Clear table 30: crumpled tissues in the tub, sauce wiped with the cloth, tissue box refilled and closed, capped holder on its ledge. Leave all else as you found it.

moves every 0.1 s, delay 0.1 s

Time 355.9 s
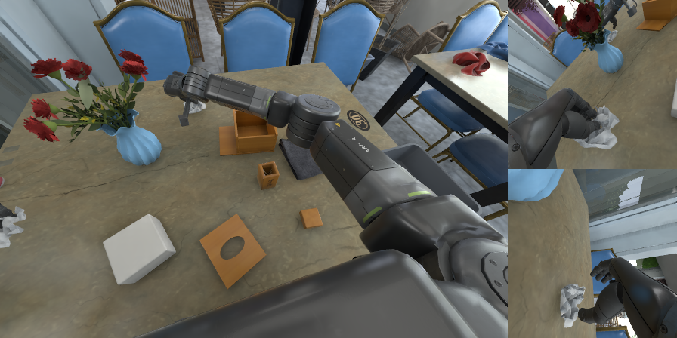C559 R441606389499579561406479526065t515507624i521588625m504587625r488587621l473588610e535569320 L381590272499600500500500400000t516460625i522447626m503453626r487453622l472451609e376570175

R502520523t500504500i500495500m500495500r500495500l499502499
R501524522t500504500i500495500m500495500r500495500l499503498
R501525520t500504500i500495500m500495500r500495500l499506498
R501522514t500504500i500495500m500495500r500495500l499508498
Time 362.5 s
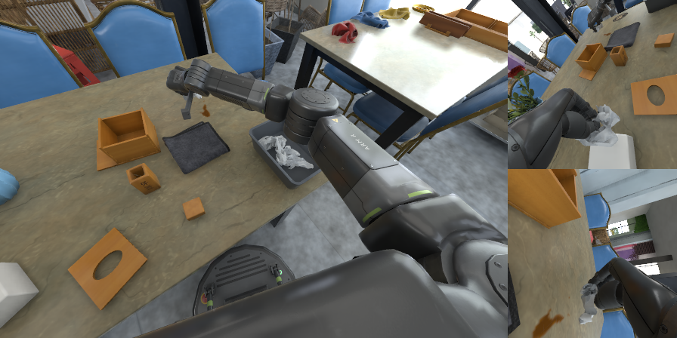C559 R441605394499579561406479526000t513540625i521551626m502547625r488546621l472588610e532565320 L374588249500600500491500400000t516460625i522447626m503452626r487453622l472451609e388581163

B483461469
B487470476
B491480484
B496489491
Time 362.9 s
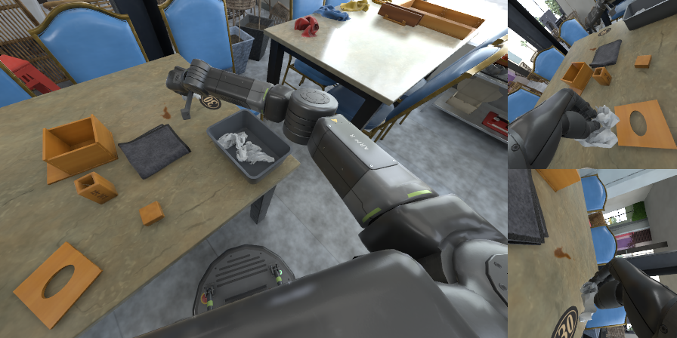C559 R441605394499579561406479526000t513540625i521551626m502547625r488546621l472588610e531565320 L374588249500600500491500400000t516460625i522447626m503452626r487453622l472451609e387581163

hold
hold
hold
hold
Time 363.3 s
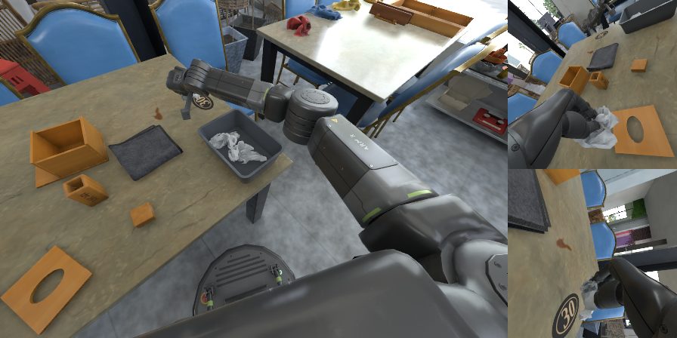C559 R441605394499579561406479526000t513540625i521551626m502547625r488546621l472588610e532565320 L374589249500600500491500400000t516460625i522447626m503452626r487453622l472451609e388581163

hold
hold
hold
hold
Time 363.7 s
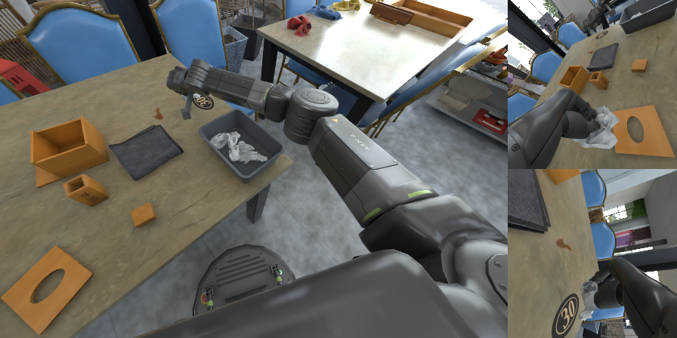C559 R441605394499579561406479526000t513540625i521551626m502547625r488546621l472588610e533565321 L375588249500600500491500400000t516460625i522447626m503452626r487453622l472451609e388581163

hold
hold
hold
R508491493497500500500
R516483485494500500500
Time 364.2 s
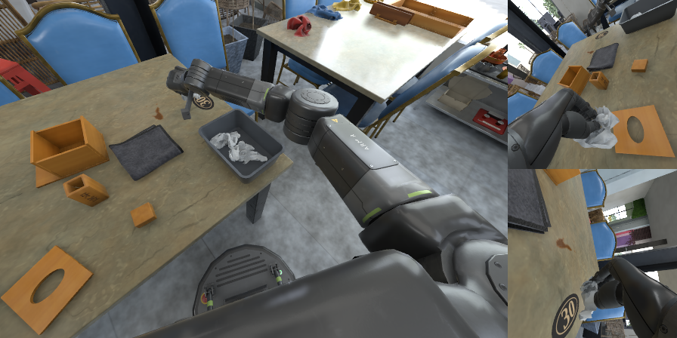C559 R441605394499579561406479526000t513540625i521551626m502547625r488546621l472588610e533565320 L375588249500600500491500400000t516460625i522447626m503452626r487453622l472451609e389581163

R526473476491500500500
R532468469489500500500
R536465465487501500500
R537467462485501499500e542480504
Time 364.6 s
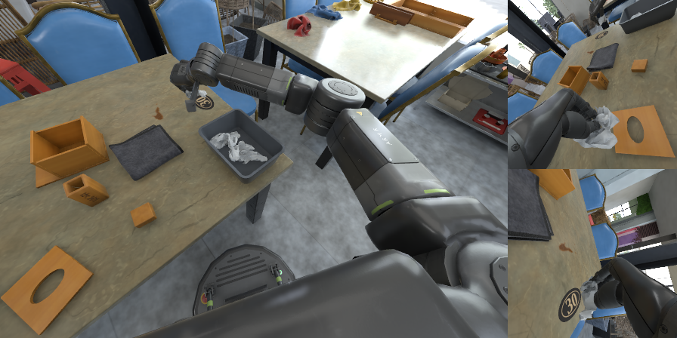C559 R451596384499586551406482528000t513540625i521551626m502547626r488546621l472588610e544561323 L375588249500600500491500400000t516460625i522447626m503452626r487453622l472451609e388581163

R539470460484500499500
R541474459484500499500
R543481458484500499500
R544488457483501500500
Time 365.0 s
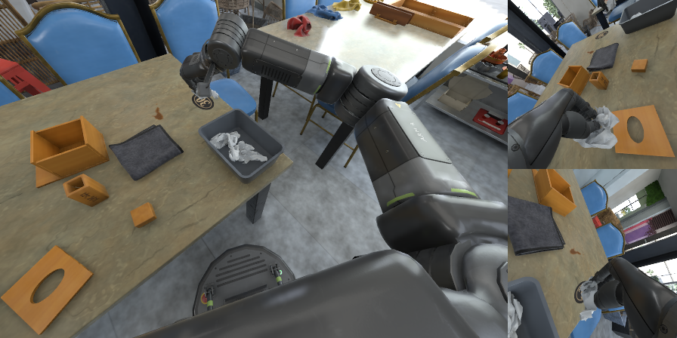C559 R465586368500594534406489531000t513540625i521551626m502547626r488546621l472588610e560555324 L375588249500600500491500400000t516460625i522447626m503452626r487453622l472451609e388581163

R544498456483501500500e542499492
R543508457484501500500e541503490
R541517459485500499500e542508487
R537525463486500500500m503489494e537513486
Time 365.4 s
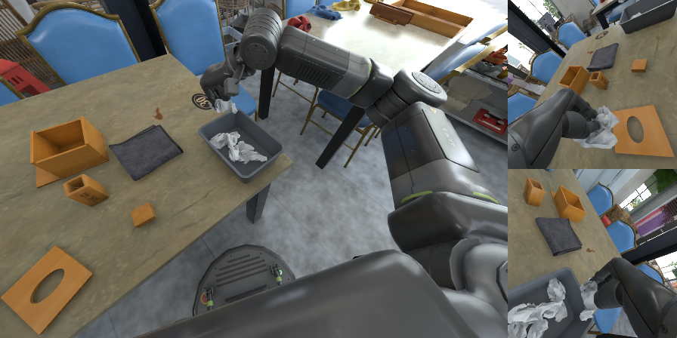C559 R481586351500599514406495534000t513540624i521551626m502547626r488546621l472588610e577555321 L374588249500600500491500400000t516460625i522447626m503452626r487453622l472451609e388581163

R530534470489500500500
R522540478492500500500
R513538488495500499500
R506531495
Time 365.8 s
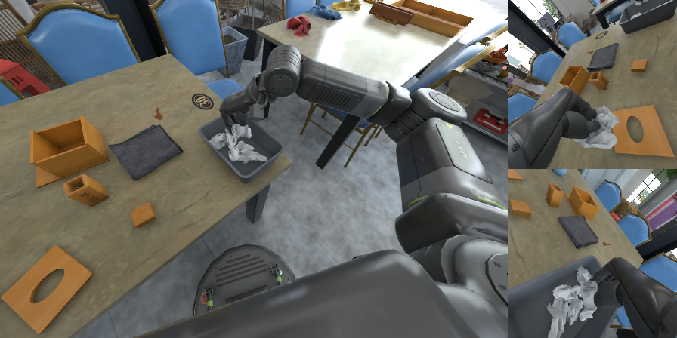C559 R491599340500600502406499534000t514540625i521551626m504548626r488546621l472588610e589561316 L374588249500600500491500400000t516460625i522447626m503452626r487453622l472451609e388581163

R502519499
hold
hold
R501499500
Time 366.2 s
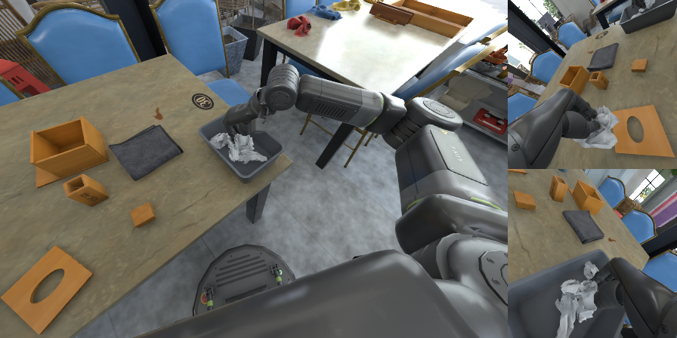C559 R492606339500600500406500534000t514540625i521551626m504548626r488546621l472588610e590565314 L374588249500600500491500400000t516460625i522447626m503452626r487453622l472451609e388581163

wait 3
R500499501
hold
hold
R501500500
hold
hold
R501499500t505531484i498483492m500493495r499504501l500501500 L510495506500502500500
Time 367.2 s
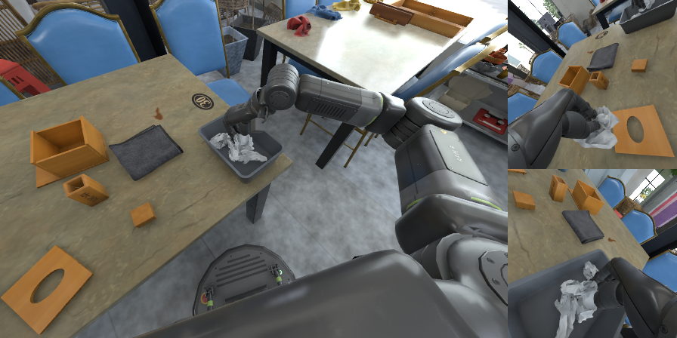C559 R491606339500600500406500534000t514540625i521551626m504548626r488546621l472588610e590565314 L374588249500600500491500400000t516460625i522447626m503452626r487453622l472451609e388581163

R501498500t503506496i500505500m499513501r498517503l500502499 L521492513500504500500
Rt501475501i500528501m500532500r498531502l500503499 L533488522500506500500e484489513
R501497501t501465501i500535500m500540501r498537500 L540485527500507500500e479486517
Rt500463501i499529499m501527499r500522499l501499500 L546482530500508500500e474478523
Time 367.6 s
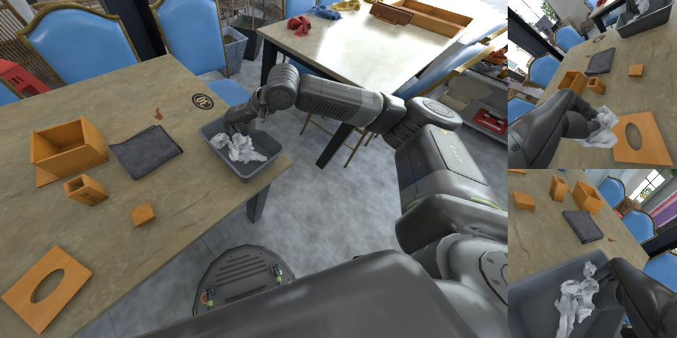C559 R492606339500600500406500534005t515540623i522559626m503561627r486562624l472590609e590565315 L381586253500600500487500401000t516460625i522447626m503452626r487453622l472451609e385579166

R501496500t500481499i499515498m501512498r501508498l501500500 L548482531500508500500e472472528
R504487499500501501500t500493499i499504499r501505498l501500500 L549482532500508500500e470467533
R510477499500503501500t500499500r501505499 L549482532501509500500
R526474500500508500500 L550483532500509500500
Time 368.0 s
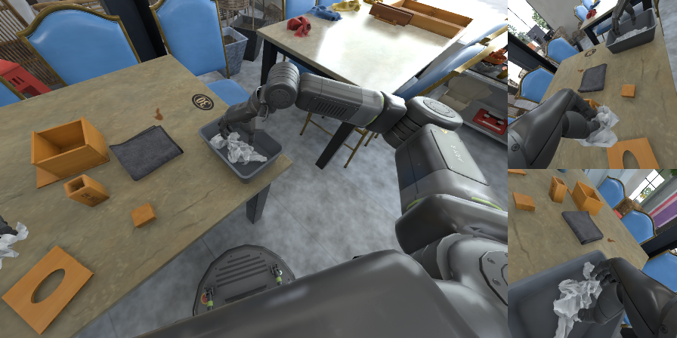C559 R492604339500600500406500535068t515505624i521588625m504588625r487584622l472591609e591564314 L398580265500600499477499403000t516460625i522447626m503452626r487453622l472451609e375569176

R543475500500514500500e535483481 L550482532501509500500
R556483499500518500500 L550485532501509499500
R562488498500520500500 L551487532501509499500
R563492498499521500500 L551491532500509499500
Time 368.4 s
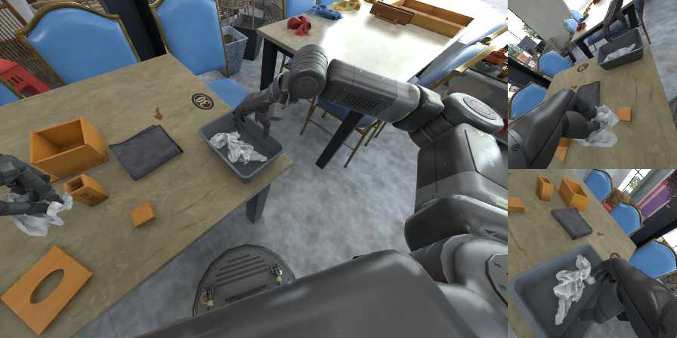C559 R505595339500600501413500549068t515505625i521588625m504588625r487589622l473590609e602559308 L417574276499600500465500406000t516460625i522447626m503452626r487453622l472451609e366551194

R563493499499521500500 L550493533500509500500e501450560
R562493498500521500500 L550497533501509500500e508453560
R562492498500521500500 L550500533501509500500
R560492498500520500500 L550503533501509499500
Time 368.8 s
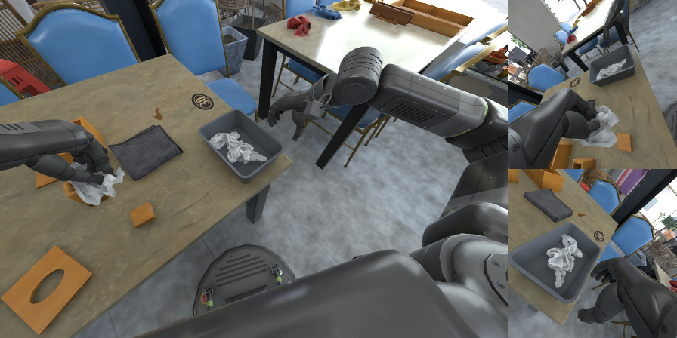C559 R529592338499600500430500571068t515505625i521588625m504588625r487589622l473590609e619555291 L436571289499600499454499411000t516460625i522447626m503452626r487453622l472451609e366532216

R556493498499519500500 L549506533501508499500
R546494498499515500500 L548510533501508499500e528479561
R534495499500511499500 L548513533501509500500
R519497499500506499500 L547515533501509500500
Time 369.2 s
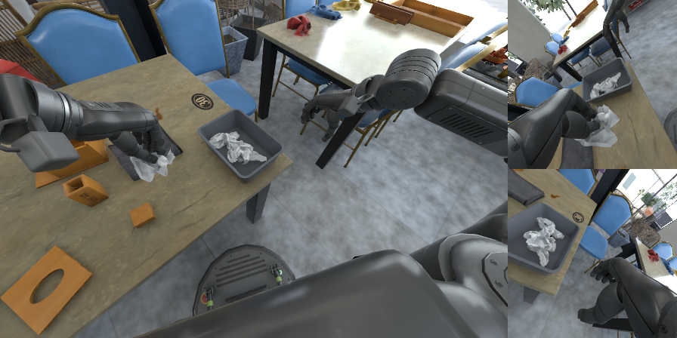C559 R550590337499600500449500586068t515505625i521588625m504588625r487589622l473590609e629551274 L455574301500600499445499417000t516460625i522447626m503452626r487453622l472451609e374521241

L547517532501509500500
L546518532501508499500e537501551
L545519533501508499500e539505548
L545519532501508500500e541508545
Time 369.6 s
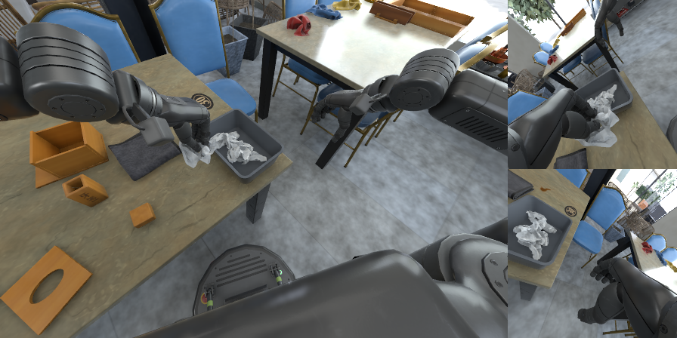C559 R555589337500600500454500589068t515505625i521588625m504588625r487589622l473590609e630550269 L474580313499600499435499424000t516460625i522447626m503452626r487453622l472451609e387518262

R499498499 L545519532501509500500e540514542
L542522530501508500500e540516538
L536528527501507499500e534521531
L527535520501505499500
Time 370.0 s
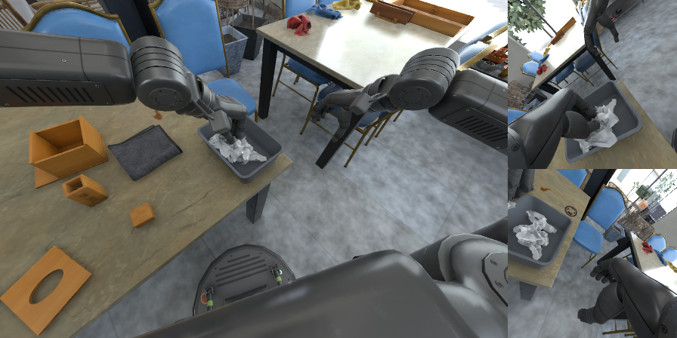C559 R555589337500600500454500589068t515505625i521588625m504588625r487589622l473590609e630550270 L492588324499600499427499432000t516460625i522447626m503452626r487453622l472451609e403522277

L517539514501503500500
L508536508501502500500
L502529504
L499517500
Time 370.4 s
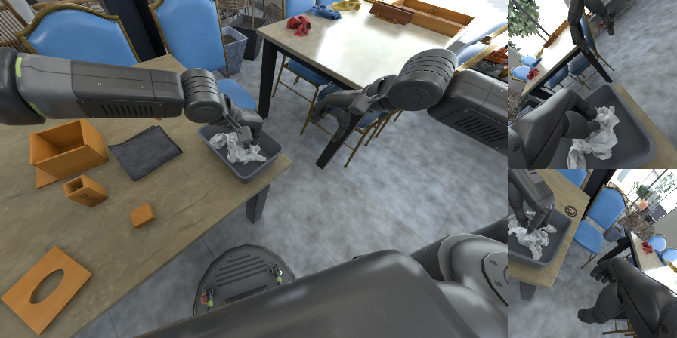C559 R555590337500600500454500589068t515505625i521588625m504588625r487589622l473590609e630550270 L500603330500600499423499436000t516460625i522447626m503452626r487453622l472451609e412532286

hold
hold
hold
hold
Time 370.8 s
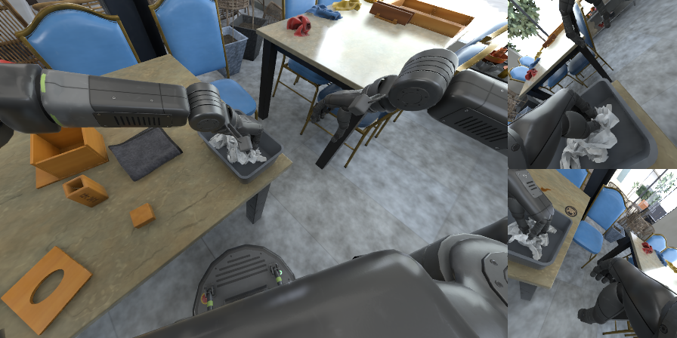C559 R555590337500600500454500589068t515505625i521588625m504588625r487589622l473590609e630550270 L501607331500600500423500436000t516460625i522447626m503452626r487453622l472451609e412535286

hold
L498499500
R498498498 L497499500
hold
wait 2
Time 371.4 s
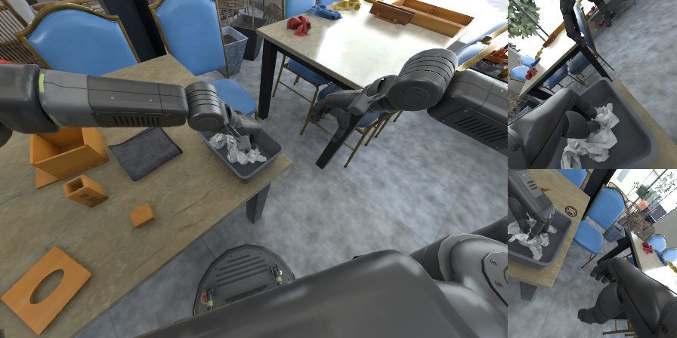C559 R554589337500600500454500589068t515505625i521588625m504588625r487589622l473590609e630550270 L500607331500600500423500436000t516460625i522447626m503452626r487453622l472451609e412535286

L499498498
L499497498t503473487i498514494m501502497r499493501l498494502
Lt500503498i500489500m500479502r498476502l496480503
L500497499t499529500i500473501m500462502r498467501l499467501
L500497499t500537500i500467499m500464500r500471500l501470499
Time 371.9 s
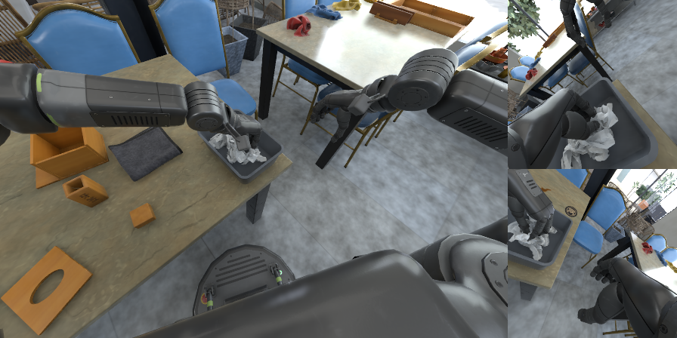C559 R554589337500600500454500589068t515505625i521588625m504588625r487589622l473590609e630550270 L500607331500600500423500436001t515459623i521443626m503442627r486438624l469438612e411535286

L500495499t500533500m501479498r502485498e502495500
L497486499501499500500t500515499m501492498r502490498l502490497e499489497
L493477497501497500500t500504500l502494498e494484493
L479471494500492500500e484480486
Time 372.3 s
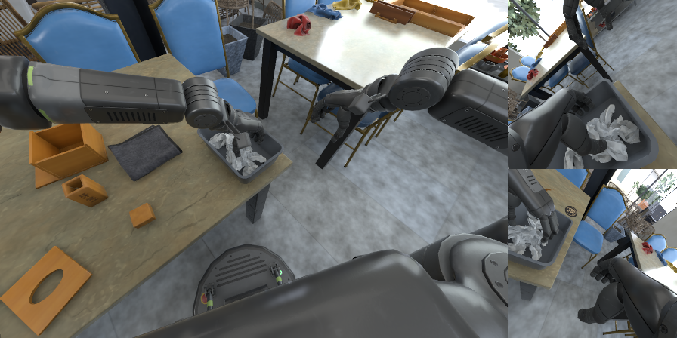C559 R554589336500600500454500589068t515505625i521588625m504588625r487589622l473590609e630550270 L499603330500600500424500435068t515495624i521412626m504412626r487414622l472414610e412533285

L466474490500487500500r500498500e474479479
L453481488500483500500e467482474
L448489487500481500500e465487471
L445494487500479500500e464492469
